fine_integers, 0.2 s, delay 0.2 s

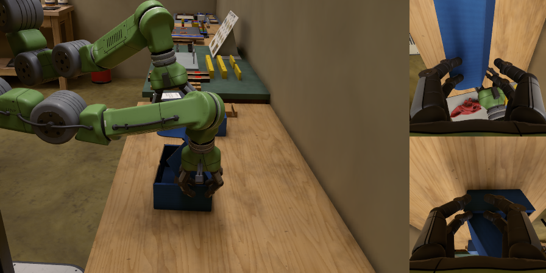R 655 -136 89, 0 31 -95, -100 -2 -1, 22, tips 18 -19 147, 18 19 146, -18 19 146, -18 -19 146. L 591 -38 236, 25 1 -97, 97 1 25, 57, tips 18 37 146, 18 -36 146, -18 -36 146, -18 37 147. Base. Camera 670 -940 603, -1 91 -42, 100 3 4
65540,-13613,8905,-20651,20284,3201,2177,1848,-1878,14688,1842,1899,14648,-1842,1852,14592,-1842,-1868,14617,59132,-3778,23623,20841,20970,2694,5725,1811,3683,14626,1842,-3642,14648,-1842,-3635,14632,-1842,3680,14666,0,0,0

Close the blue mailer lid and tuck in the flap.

65513,-13649,8330,-20696,20347,3208,2181,1847,-1853,14657,1842,1931,14658,-1842,1912,14648,-1842,-1971,14721,58012,-3779,18837,20714,20857,2840,5750,1811,3648,14623,1842,-3704,14658,-1842,-3660,14644,-1842,3712,14670,12,-2,1
